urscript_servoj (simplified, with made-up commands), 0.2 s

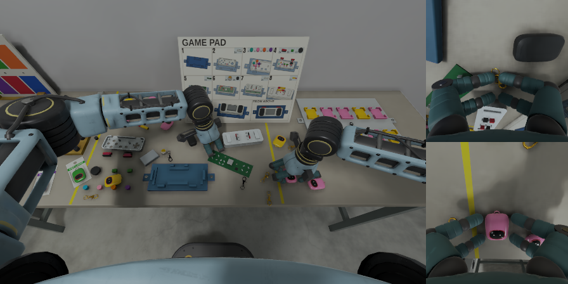R joints 64 69 -88 127 69 -79 147, 355 -241 775, 0 -1 -100, 6 -100 1, 38, tips 19 -27 111, 19 27 112, -19 27 112, -19 -27 111. L joints 78 21 -97 89 78 -69 -88, 475 5 776, 7 -16 -99, 92 38 0, 4, tips 19 10 109, 19 -10 108, -19 -10 109, -19 10 109. Torso joints 632. Base. Head 0 56. Camera 123 -1 1320, 56 0 -83, 0 -100 0
right: servoj([1.1243, 1.2057, -1.5340, 2.2188, 1.2037, -1.3731, 2.5571])
right: rq_move(168)
right: set_thumb([0.019, -0.027, 0.111])
right: set_index([0.019, 0.027, 0.112])
right: set_middle([-0.019, 0.027, 0.112])
right: set_ring([-0.019, -0.027, 0.111])
left: servoj([1.3540, 0.3678, -1.6925, 1.5507, 1.3563, -1.1969, -1.5285])
left: rq_move(246)
left: set_thumb([0.019, 0.010, 0.109])
left: set_index([0.019, -0.010, 0.108])
left: set_middle([-0.019, -0.010, 0.109])
left: set_ring([-0.019, 0.010, 0.109])
set_torso([0.632])
set_base([0.000, 0.000, 0.0000])
set_head([0.0006, 0.9786])

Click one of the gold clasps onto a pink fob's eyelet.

right: servoj([1.1228, 1.2040, -1.5357, 2.2150, 1.2024, -1.3720, 2.5567])
right: rq_move(167)
right: set_thumb([0.019, -0.028, 0.112])
right: set_index([0.019, 0.027, 0.111])
right: set_ring([-0.019, -0.028, 0.112])
left: servoj([1.3504, 0.3693, -1.6932, 1.5500, 1.3554, -1.1917, -1.5299])
left: rq_move(255)
left: set_thumb([0.019, 0.006, 0.110])
left: set_index([0.019, -0.006, 0.109])
left: set_middle([-0.019, -0.005, 0.109])
left: set_ring([-0.019, 0.005, 0.109])
set_base([0.000, 0.000, 0.0001])
set_head([-0.0010, 0.9774])
